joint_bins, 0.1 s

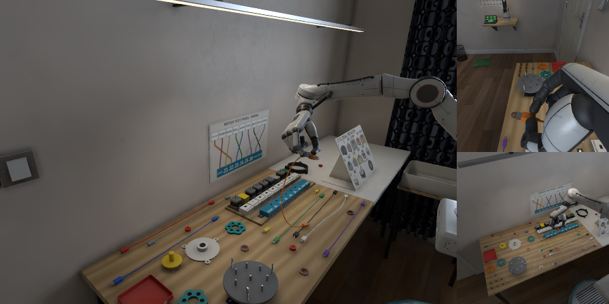R joints -5 40 61 -97 -111 159, 619 239 339, -54 19 -82, 35 94 -2, 1, tips 25 50 155, 27 81 157, 9 64 89, -14 61 80, -31 59 72. Torso joints 536. Base. Camera 296 1203 717, 56 -76 -35, -80 -59 1

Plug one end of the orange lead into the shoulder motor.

130 136 118 127 131 118 0 128 128 128 128 128 128 128 128 128 128 128 128 128 128 128 128 128 128 128
